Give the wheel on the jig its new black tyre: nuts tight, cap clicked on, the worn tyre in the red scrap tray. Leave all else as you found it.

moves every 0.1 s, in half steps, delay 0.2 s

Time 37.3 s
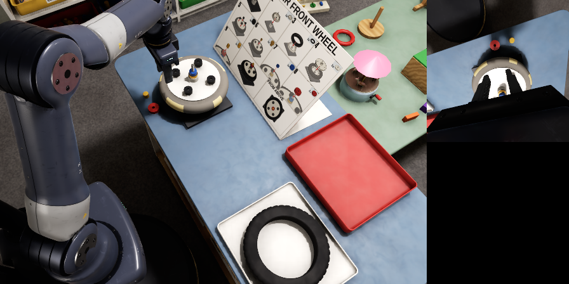C562 R471674400500600500449500586036e442583326

R548506519
R525534510
R509552503
R503554498
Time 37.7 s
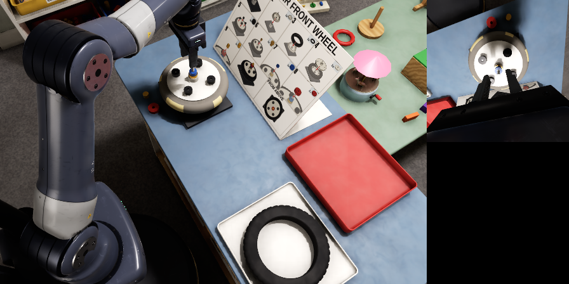C562 R486669406500600500449500586036e450589332

R501542497
R499524498
R498510497
hold
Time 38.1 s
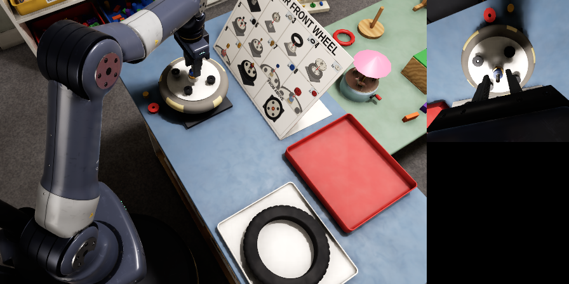C562 R488679407500600500449500586036e452592335

R501498497
R501498497500500500463
hold
hold
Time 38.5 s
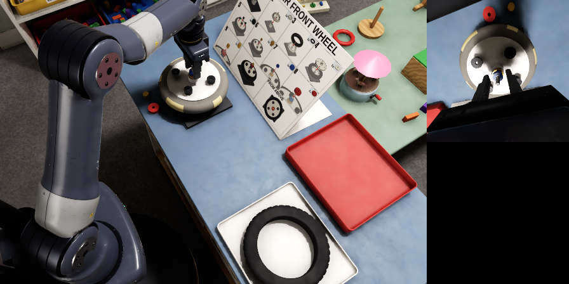C562 R488681407500600500449500586036e452592336

hold
hold
hold
hold
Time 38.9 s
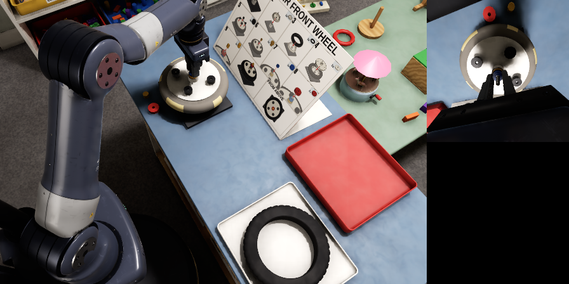C562 R488681407500600500449500586021e452592336

hold
R499486498
R499470498
R501452497
R499444496
R491454487
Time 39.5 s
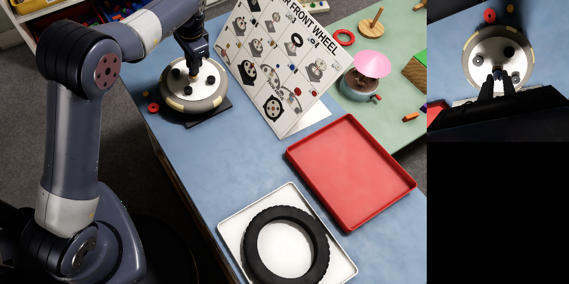C562 R488678407500600500449500586021e451591335

R479476476
R462502458
R448526439
R439544430
